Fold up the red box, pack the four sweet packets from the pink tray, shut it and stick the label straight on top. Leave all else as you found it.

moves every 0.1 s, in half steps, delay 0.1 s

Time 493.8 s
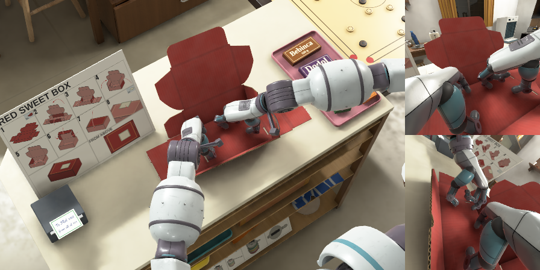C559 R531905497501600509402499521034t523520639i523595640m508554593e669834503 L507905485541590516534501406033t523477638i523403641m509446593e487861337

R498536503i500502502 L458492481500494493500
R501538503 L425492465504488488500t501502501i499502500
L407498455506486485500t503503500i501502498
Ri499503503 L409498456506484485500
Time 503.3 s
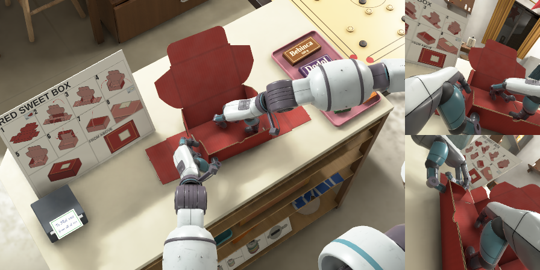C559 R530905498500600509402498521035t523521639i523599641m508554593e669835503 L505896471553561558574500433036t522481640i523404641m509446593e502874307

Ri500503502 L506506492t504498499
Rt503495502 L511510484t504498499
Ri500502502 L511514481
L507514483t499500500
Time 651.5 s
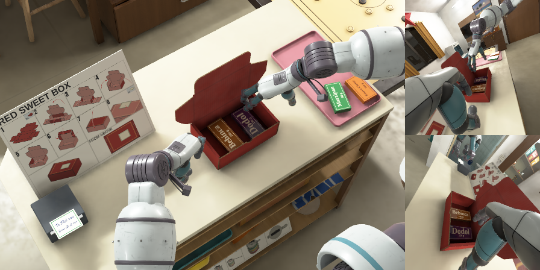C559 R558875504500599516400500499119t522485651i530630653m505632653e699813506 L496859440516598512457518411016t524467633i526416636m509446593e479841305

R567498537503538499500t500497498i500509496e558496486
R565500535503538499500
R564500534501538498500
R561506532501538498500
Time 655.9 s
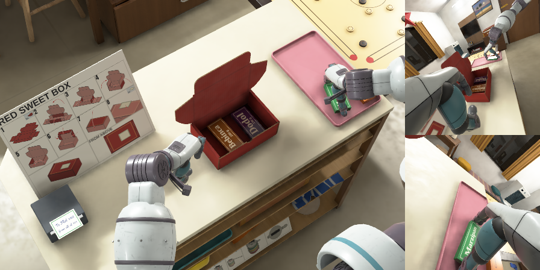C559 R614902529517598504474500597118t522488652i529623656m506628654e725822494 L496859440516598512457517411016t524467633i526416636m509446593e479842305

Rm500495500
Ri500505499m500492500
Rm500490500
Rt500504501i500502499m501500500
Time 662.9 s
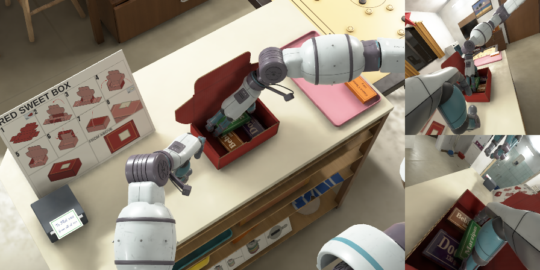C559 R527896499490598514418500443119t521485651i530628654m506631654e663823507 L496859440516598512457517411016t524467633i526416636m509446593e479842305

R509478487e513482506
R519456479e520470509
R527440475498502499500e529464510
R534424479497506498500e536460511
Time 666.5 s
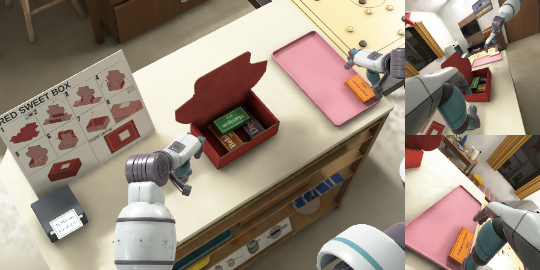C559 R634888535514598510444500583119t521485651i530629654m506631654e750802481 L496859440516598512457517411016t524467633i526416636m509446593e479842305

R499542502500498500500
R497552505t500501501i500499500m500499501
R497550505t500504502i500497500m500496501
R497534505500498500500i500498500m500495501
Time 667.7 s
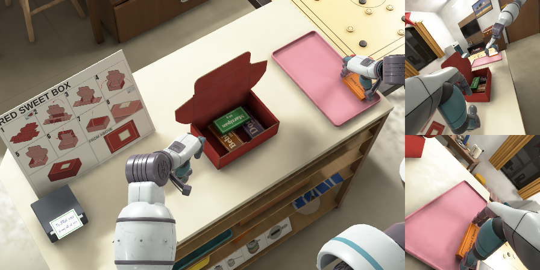C559 R632899539514598510443500582098t520500655i529618657m506620655e746807484 L496859440516598512457517411016t524467633i526416636m509446593e479842305

R497504505i500496500e494496505
R498506503i500498500
R499510502i500500499
R500514500t501507501i500501499
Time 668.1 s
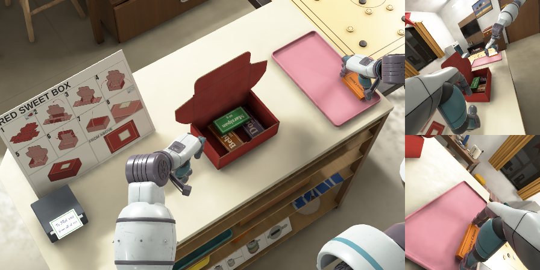C559 R631900539514598511443499582099t521498655i529615657m506619655e745807485 L496859440516598512457517411016t524467633i526416636m509446593e479842305

R502514501t501505501i501502499m500501500
R502514501t501508501i501501499m500500499
R502512501t501514502i501497500m500498500
Rt501515502
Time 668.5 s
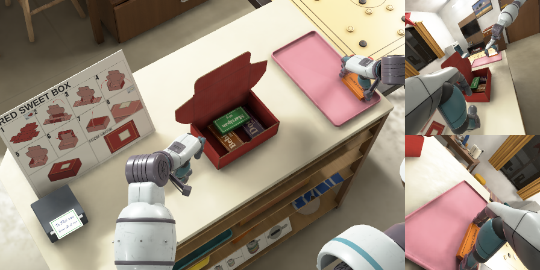C559 R631901540514598510443499582100t521497654i529616657m506619655e744807485 L496860440516598512457518411016t524467633i526416636m509446593e479842305

Rt501516502i500496500m500497500
Ri500496500
Ri500495500
Ri501495500
hold
Lt500501501i500499502m500500501
Lt501508510i499490512m499498514
Lt501524519i500473519m498486538
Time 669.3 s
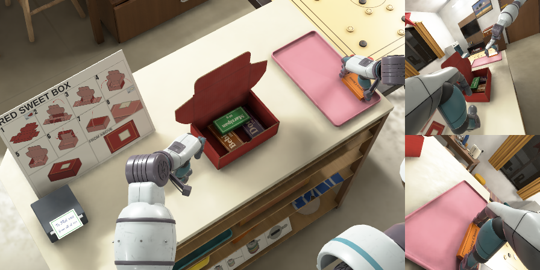C559 R631901539514598510443499582098t521498654i529616657m506616655e745807485 L496859440516598512457518411017t524468634i525415637m509446594e479842305

Lt501536517i502464514m497452555
Lt499533509i505469505m498429544
Lt497523500i505486500m499440520
Lt497511498i503494499m500473502
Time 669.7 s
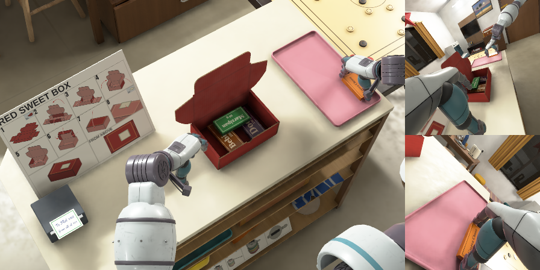C559 R631901539514598510443499582098t521498654i529616657m506616655e745807485 L496859440516598512457518411105t524506654i528374654m505388655e479842305

Li501497499m500490499
hold
hold
hold
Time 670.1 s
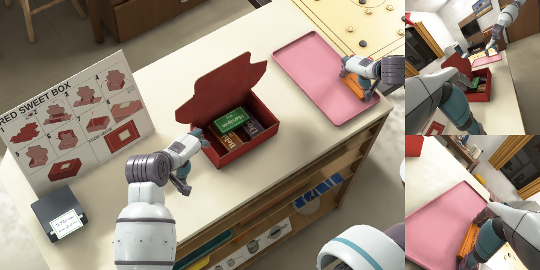C559 R631901539514598510443499582098t521498654i529616657m506616655e745807485 L496859440516598512457518411119t522514652i530370653m505370654e479842305

hold
R502500501t502517502i500495500 L500498510502506501500t499492501i500507501m500503500
R500488500t502518502i500494500m500499500 L500494517502512504500t499489501i500511501m500507500
R497464498i500493500 L501488530504522505500t500487501i500512501m500509500
R490440493i500493500m500499500 L500482539507528507500t500489500i500510500m500510500
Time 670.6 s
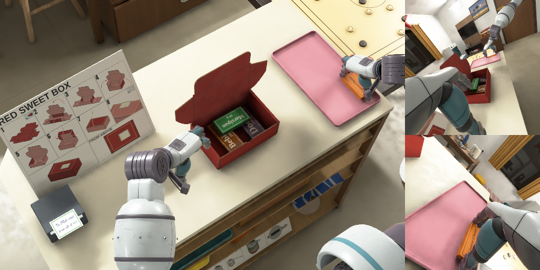C559 R631898539514598510443500582097t521498655i529616657m506616655e745806485 L496858443514598512450518415104t521503653i530381654m505376654e479843310

R482424488500498500500i500493500m500499500 L501480544508534510500t500489500i500510500m500510500
R472422481500496500500i500493500 L501480544508536510500t500489500i500510500m500511500
R458436473500486500500i499493500 L501480544506536509500i500511500m500511500
R444458469500476500500e479492517 L498482545506534509500t500494500i500506500m500511500
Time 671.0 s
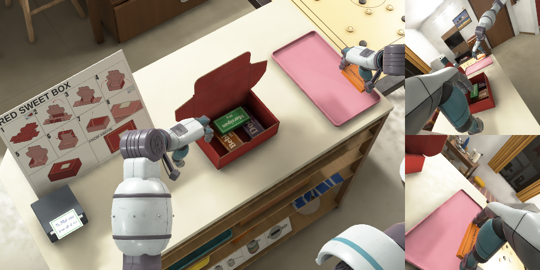C559 R625883536513598511439499580097t521498655i530616657m506615655e745803485 L496854452512598515430519431077t522490653i530394654m505390654e478846326

R436480463501468498500 L497482544506534509500t500496500i500505500m500505500
R430490461501464498500 L498482542508534510500t500497500m500505500
R427496457501462498500 L496482541508536510500m500501500
R428496460502460501500 L496482541508536510500t500492500i500506500m500503500
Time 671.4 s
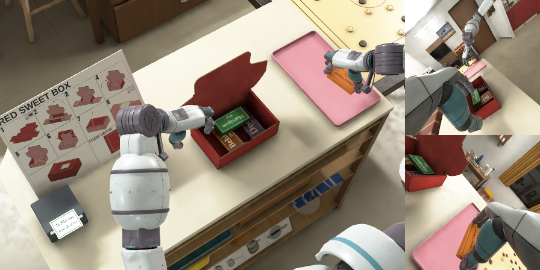C559 R611880528512598515422500563097t521498655i529616657m506615655e739804490 L496851461509598517414517452068t522486653i530399654m506397654e477845342

R426494459502460501500 L496482541508534510500t500499500i500501500
R428496460502460501500e459502525 L496482541508534510500t500496500i500503500m500502500
R426494459500460500500 L494482540505534511500t500503500i500497500
R428494460500462500500 L493484539505534511500
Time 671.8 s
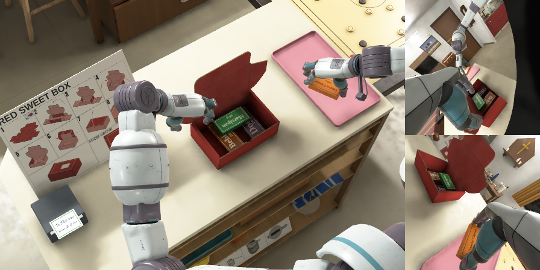C559 R596879520507598519408499538097t521498655i529616657m506615655e730806495 L495847469508598521404513476062t522482653i530402654m506399654e478842357

R428496460500462500500 L491484538508534510500
R428496460502462501500 L491484538508532510500
R428494460502460501500e444498525 L492486529504526508500e498468545
R428494460502460501500e441494525 L496492519503518507500e495468525
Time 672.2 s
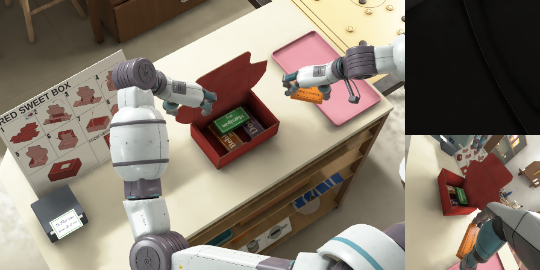C559 R581878513502598522401499512097t521498655i529616657m506615655e719807500 L493844477507597524400508498065t522484653i530399654m506399654e479837369

R427494462502460501500e437494525 L497496508e494480508
R428494460500462500500 L498498503502502501500
R428494460500462500500
R427494462502460501500
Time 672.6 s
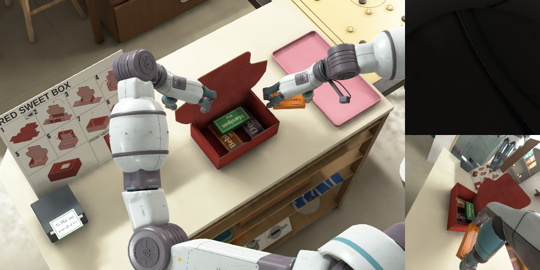C559 R566877505496597522401499484097t521498655i529616657m506615655e706806505 L493843478507597524400506502065t522484653i530399654m506399654e478834371

R427496462502460501500
R430494461500462500500e423496517
R428494463500462500500e419494515
R428498463503464499500
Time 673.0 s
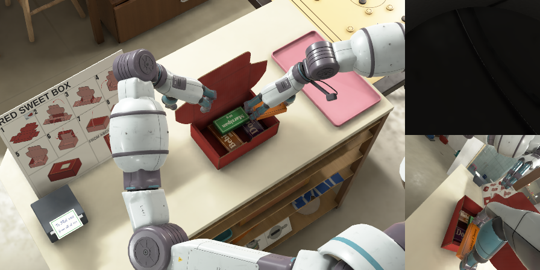C559 R551876497489597521410499457097t521498655i529616657m506615655e691806509 L493843478506597524400506502065t522484653i530399654m506399654e478834371

R434514462503470499500
R443528463500478500500
R458548466498488499500
R470560470e459530496
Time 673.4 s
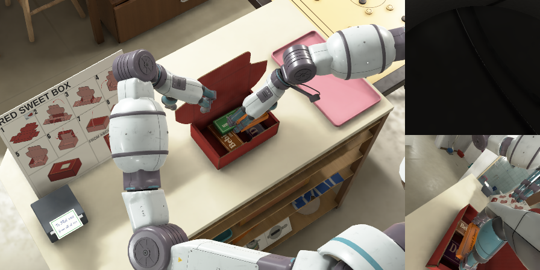C559 R539881490487597519418500443097t521498655i529616657m506615655e676810510 L493843478506597524400506502065t522484653i530399654m506399654e478834371

R483566479497500498500e472530495
R493560485492500497500e480528494 L501500498
R500548493491500496500
R502532497495500497500t502514501i500499500
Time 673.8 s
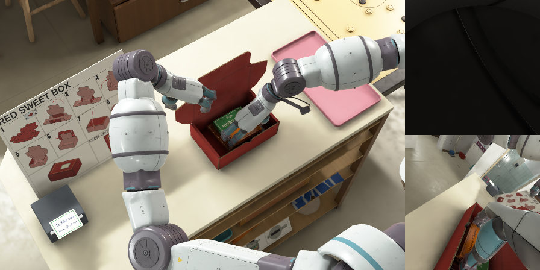C559 R537894486489598515418500443097t521498655i529616657m506615655e672815509 L493843478506597524400506502065t522484653i530399654m506399654e478834370

R501518498t501504501
R501506498500500500500t500499500i500501500m500501500
hold
Rt499500500m500502500
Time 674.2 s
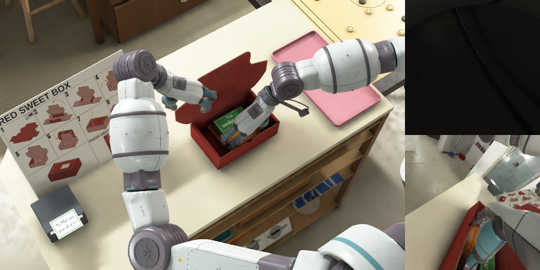C559 R537896486490598514418500443100t521496654i529618657m506616655e671817509 L493843478506597524400506502065t522484653i530399654m506399654e478834370

Ri500502500m500502500
Rt500498500i500504499m500504500
Rt500497499i500505498
hold
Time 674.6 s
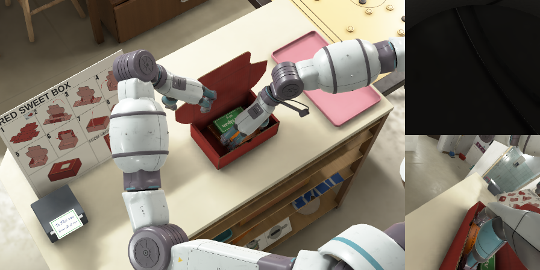C559 R537896486490598514418500443105t521494654i529620656m506620655e671817509 L493843478507597524400506502065t522484653i530399654m506399654e478834370

Rt500497499i500506498m500504500
Ri501508498m500506500
Rt500498500i501509498
Rt500498500m500505500
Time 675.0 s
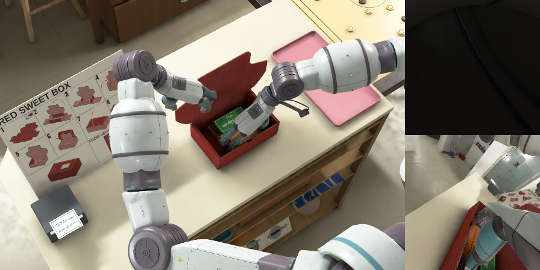C559 R537896486490598514418500443114t521491653i530625655m506625655e671817509 L493843478507597524400506502065t522484653i530399654m506399654e478834370

Rt501498500i500504499
Rt501498500
hold
Ri500499500
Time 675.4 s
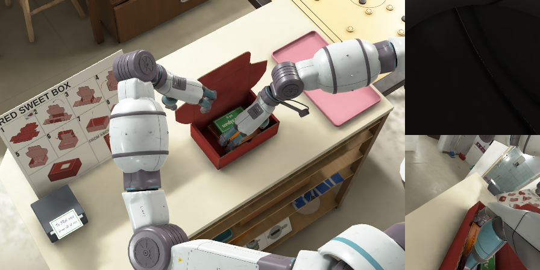C559 R537896486490598514418500443119t522488653i530628654m506628655e671817509 L493843478507597524400506502065t522484653i530399654m506399654e478834370

Ri500499500
hold
Ri500501500
hold
hold
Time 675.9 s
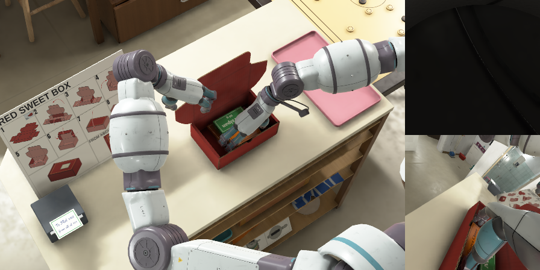C559 R537896486490598514418500443119t522488653i530629654m506628655e671817509 L493843478507597524400506502065t522484653i530399654m506399654e478834370

L502498501
hold
hold
hold
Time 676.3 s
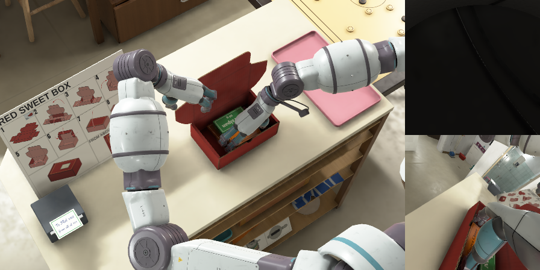C559 R537896486490598514418500443119t522488653i530628654m506628655e671817509 L493843478506597524400506502065t522484653i530399654m506399654e478834371

R499488502
R497474505t500504501i500498501m500499500
R495452507t500507501i500495501m500496500
R497438505t500510500i500492500m500492499e500468507
R497424505t499510500i500491500m500490500e502460508
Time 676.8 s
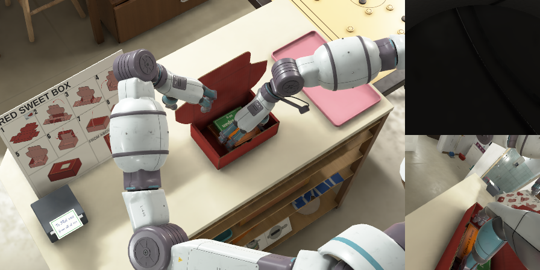C559 R536889487490598515418500443110t522494654i530624655m506625655e672813510 L493843478507597524400506502065t522484653i530399654m506399654e478834371

R500420507500498500500t499510500i500491500m500490500e504460508
R505424513500492500500t500510500i500490500m500490500e508466506
R510432524499488502500t500511500i500490500m500489500e512474504
R516442537499482502500t500510500i500490500m500489500
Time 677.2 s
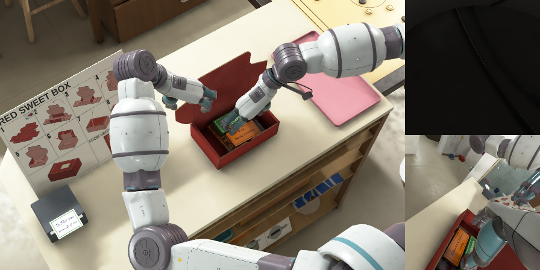C559 R537874489489598515420500440084t521507654i530611655m506612654e674806511 L493843478507597524400506502065t522484653i530399654m506399654e478834371

R520450548498476503500t500503500i500492500m500495500
R523456555498472503500t500502500i500496500m500495500
R525458556499470504500t500498500i500501500m500499500
R525456556499470504500t500507500i500497500m500497500 L499500502
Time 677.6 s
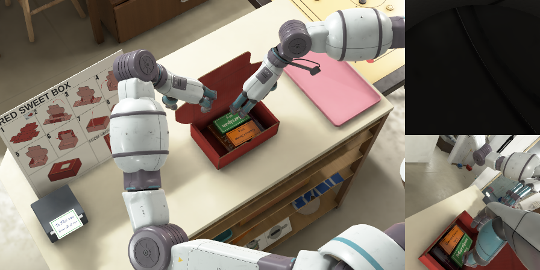C559 R541863498484598511431497427069t521513654i530602655m506603655e677805511 L493843478507597524400506502065t522484653i530399654m506399654e478834371

R525458556501472503500t500499500i500499500 L501502503
R525458559501472503500t500501500m500499500e496488502 L504506508
R525458559501472503500i500500499m500499500e491484503 L508508513500498500500
R525460559499470502500e486486503 L509510516
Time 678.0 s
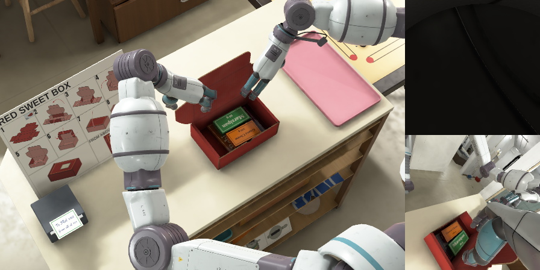C559 R546854509478597507448495415067t521515654i530601655m506602655e677804511 L494844479506597524400506502065t522484653i530399654m506399654e479834372

R522462556499472502500e479488502 L507510515
R510474553500474500500e467490502 L501512520500506500500
R495488545503476499500e456492501 L495514528499512502500
R481508535502480497500i500500501e442498499 L492522536498514503500
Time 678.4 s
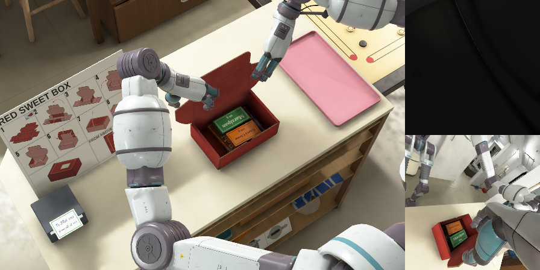C559 R549847520475597502466493406066t521515654i530601654m506601655e672802511 L495846483507597524400506504065t522484653i530399654m506399654e480834376

R472524527502486497500e443504497 L491530538498514503500e507476539
R475542515e459514496 L493542527e499480516
R485554504501502498500t500501500i500498500m500498500e483522496 L496552512500500500500t500498500i500502500m500502500e496498495
R495560497500508500500t500504500i500495500m500495500e505526496 L503558502503490499500t500495500i500505500m500505500
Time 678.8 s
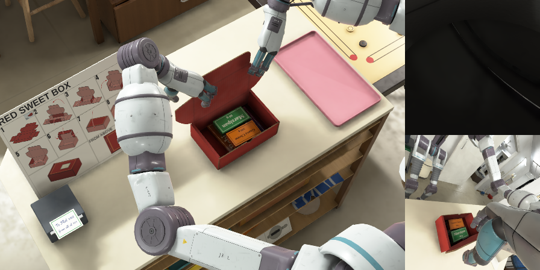C559 R545853525476597501474494404066t521515654i530601655m506601655e664805511 L493853489508597522401505511065t522484653i530399654m506399654e481831381

R497554493501514503500m500495500 L508552498503484499500i500505500
R500534493499522504500t500504500i500496500 L509532497504476498500i500502500m500501500
R502516489498530506500 L510514492506468495500t500489499i500507500m500503500
R505502489497536508500t500508499i500494499m500497499 L511500491507464493500t500501500i500501500m501500500
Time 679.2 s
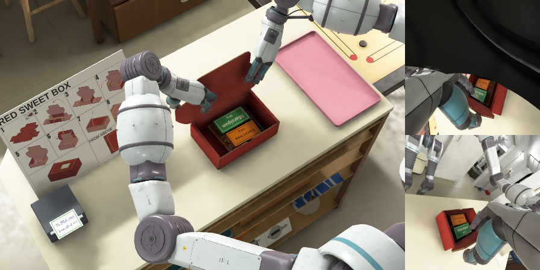C559 R544863523475597503463493408057t522519654i530596655m506596655e669809510 L495862489506597524400506498056t522480653i530404654m506403654e481838373

R505498486496538509500t500502500i500500499m500499500 L511498491507462493500t500495500i500504500m500503500
R506498487496538509500i500501500e563502497 L511498491507462493500t500504500i500497500m500501500
R506498492496538509500i500499500m500499500e560496498 L508500491507462493500t500502500i500501500
R504498491496538509500i500501500 L508498491507462493500i500502500m500505500
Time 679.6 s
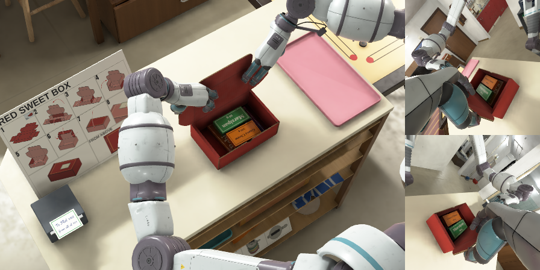C559 R545862521472596508440489420053t520521653i530594654m506595655e681810510 L497862488502596530404511473052t520478653i530406654m506404655e480843362

R504498488496538509500t502511498i500494499m500496499 L510500492508460496500t502489499i500507499m500504499
R502496487499538512500t503523496i500488498m500492498 L512498494509460497500t503477496i500513497m500507498
R503498485500538510500t503529494i500483497m500490498 L513498495511460495500t504469493i500517496m499509497
R501498481500538510500t502520495i500490498m499493498e544480496 L518498495511462495500t503479495i500510498m499506498
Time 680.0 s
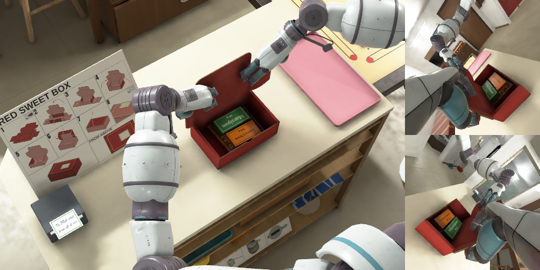C559 R545862520469594515423484439035t521533652i530585653m507591653e691809509 L498862487496594534416515449035t520468652i530417652m507409653e479847351

R498496479500538510500t501510498i500495500m499494500e536474498 L519496496511462498500t502489498i500504500m500505500
R495494479502538511500t499480504i500513503m500505502e528474498 L523496499511462498500t500500501i500498502m500503501
R491496477502536511500t499475504e516484499 L524498500510464500500t500504502i500496502m500502501
R492496483503524507500t500476503e510492500 L518498502507476500500t501504502
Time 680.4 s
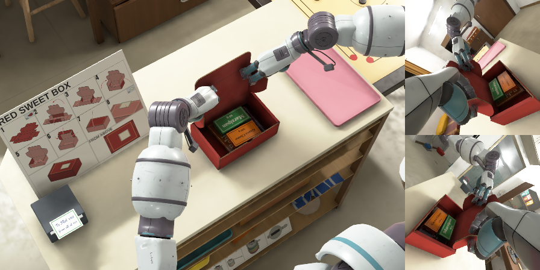C559 R545862516469592524410480461033t520533652i530585654m506587654e697804508 L501861486489592538432521429020t521459650i530423652m506416653e480850343

R496500492502510504500t502487501m499504501e503500499 Lt501503501i500498501m500501501
R497500501 Lt501502501m500500501
Rt502500500m499502500 Li500499501
Rt502503499 Lt502501501
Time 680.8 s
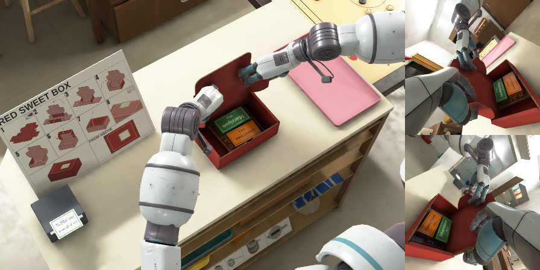C559 R544862515468591527408478468057t520514654i530591655m506591655e697804508 L503861487485591539438522425027t520465652i530420654m506416654e481851342

Rt502506499 Lt502505501i500495501m500499501
R500500500t502507499 L500500500t502509500i500492500m500495500
Rt502508500 Lt502511500i500491500m500493500
Rt501508500 Lt502508500
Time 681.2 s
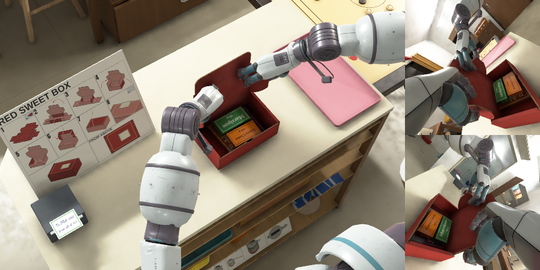C559 R544862515468591527408478467053t522518653i530591655m505592654e697804508 L503861487485591539438522425039t520473653i530413655m506413654e481851342

Rt501508500
R493500493502510501500t501507500m500499500 L509500501503488499500t502501500
R484502481504524505500 L520502506507476500500
R477502474504526508500t500505499m500499500 L529500510511474502500t502498500
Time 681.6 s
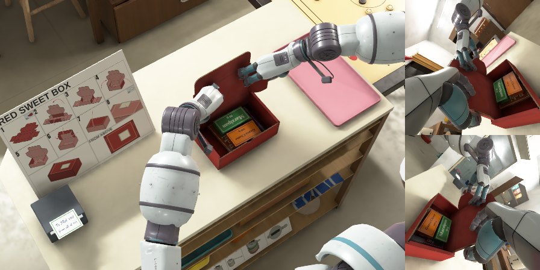C559 R543862514469590529407477471047t522524654i530591655m505592654e697806508 L504861487484591539441523422050t521479653i530409655m506409654e482852341

R477500477505522506500 L530498513509478504500t502497500
R483498486505512503500t500504499 L522498510505486503500t502496500
R490498493503506502500 Lt502495500
Rt501503500 Lt502495500
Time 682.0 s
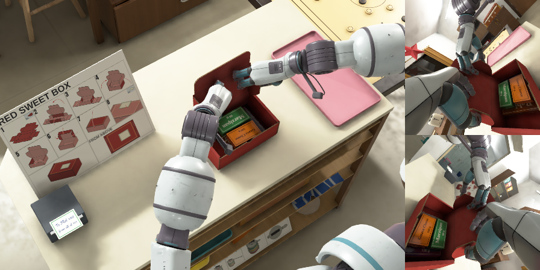C559 R539862511470588536405475482044t521526653i530591655m506590654e694812507 L508861489477588541451526416049t521479653i530409655m506409654e484856343

Rt501502500 Lt502495500
Rm501500500 Lt502495499
hold
Rt501501500
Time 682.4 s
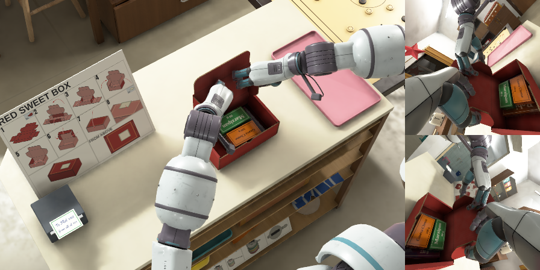C559 R539862511470588536405474483044t521526653i530591655m506591654e694812507 L508861489477588541452526416046t522475653i530409655m506409654e484856342

Lt501497500
Rm499500500 Lt500497500
Rt501501500
R502500501497498501500 L500498500
R504496501493496500500t501501500 L498494499497504493500
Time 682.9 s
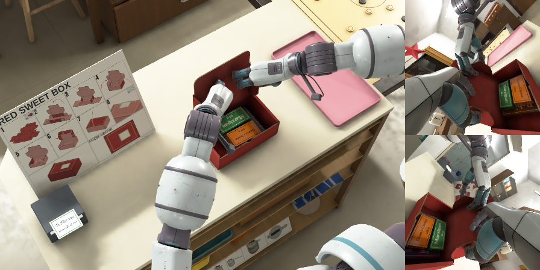C559 R539862511470588536405474483045t521526653i530591655m506591654e694812507 L508861489477588541452526416045t522474653i530409655m506409654e484856342

R508488503486494500500e509468504 L493488495496506485500
R511480505476490500500t501501500 L488480492493510475500t500498500
R513474509467488502500 L486474488492512470500t499498500
R516472511464488502500t501501500 L486472488491514467500
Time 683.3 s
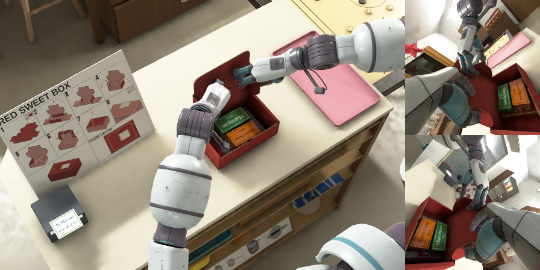C559 R541859511468592524406472481045t522526653i530591655m505591654e697805508 L507858488489592538450528418045t522474653i530409655m506409654e482853342

R520470514464490502500 L485474487489510466500
R526470515464500502500 L478470482489500466500t500499500
R532472517463508501500t500501500 L473470476489490466500
R535472519464514499500e535500492 L470472472488486468500
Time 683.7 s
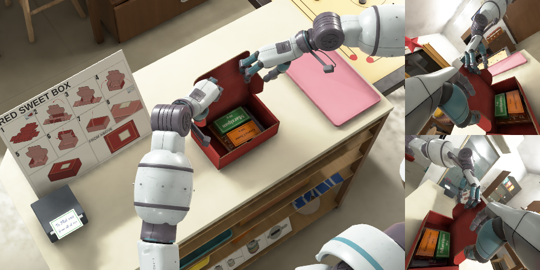C559 R545853513466594500407466486045t522526653i530591655m505591654e702804507 L505853484512594532455534418044t521473653i530409655m506409654e480851342

R533478523466516501500t499500500e533500491 L467478475488484468500t500501500
R529484532467518499500t499499500 L460484484488482468500
R523494540465518498500 L454494493488482468500
R519498547465516498500 L450500499488484468500t500501500
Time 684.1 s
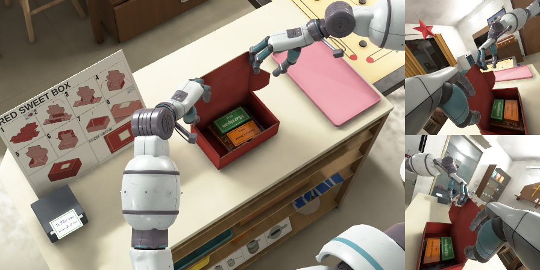C559 R552849517464592481407465505045t521526653i530591655m505591654e707804505 L498848479530591527473535411045t521474653i530409655m506409654e480850338

R513504548465516498500 L450504502487484469500
R507512543468520497500 L457510507486480471500
R497520537471522497500 L467518513487478474500
R488528528472524495500e488500504 L475528522485476475500
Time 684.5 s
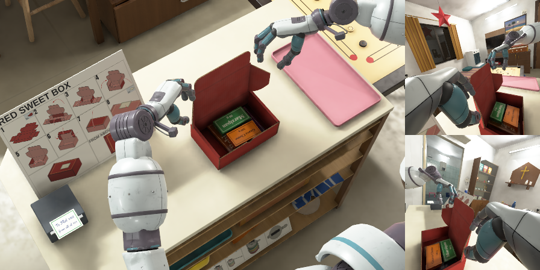C559 R554850525462586465408470525045t521525653i530591655m505591654e706807505 L490849480546585524492531405045t521474653i530409655m506409654e480850339

R482534526473526493500 L482534526484474477500
R479536527474526492500 L483536527484474477500
R481538524474526492500 L485536526485474480500
R483534517477526491500 L487534523484474481500
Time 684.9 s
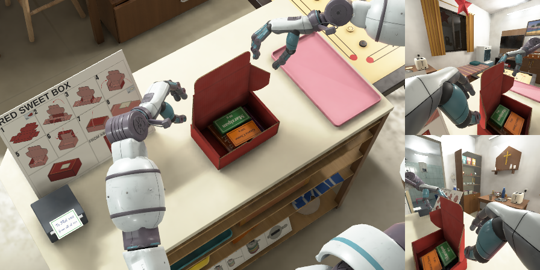C559 R550856530459579455413481545045t521525653i530591655m505591654e702807506 L486856485557579523513519403045t521474653i530409655m506409654e481852342

R483528508478528490500 L498530518483472483500
R486522493481528485500 L510522510480472486500e495492494
R488516479484526484500e482436512 L524516504481472489500
R487508469486526488500e486432510 L532506503487474491500
